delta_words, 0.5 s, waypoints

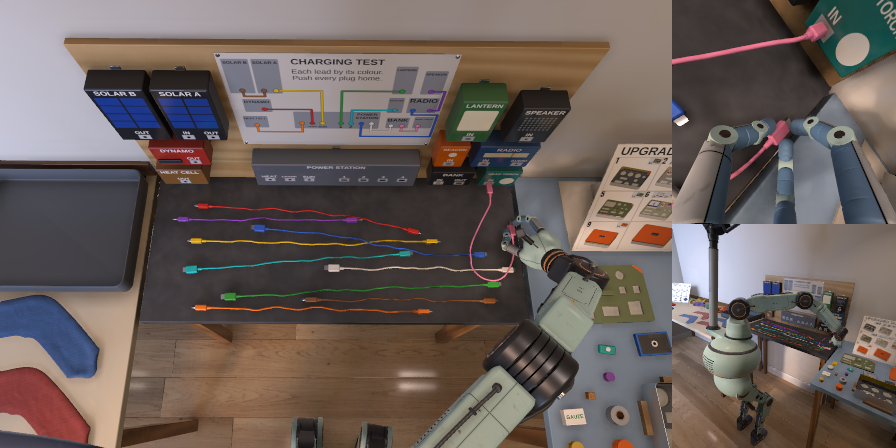R 455 1097 400, -21 67 71, 91 -12 39, 19, tips 0 -19 147, 15 8 145, -13 10 145. Base. Camera 1877, 1 94 35, 100 -1 0

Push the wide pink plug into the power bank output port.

R left 8 down 4 near 2 tipaway 8 cw 1 tipright 14 close 1t500502499i500501500m498497500
